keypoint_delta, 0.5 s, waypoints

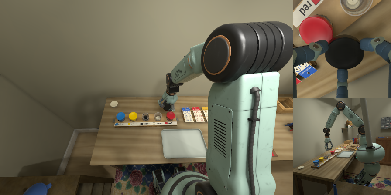R 144 630 415, 1 100 0, -37 0 93, 51, tips 0 -30 146, 32 19 146, -29 17 146. Base. Camera 734, 0 79 62, 100 0 0

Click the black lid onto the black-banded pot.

R381501469493499513504499486t500530486i461477477m538479477 B500500500
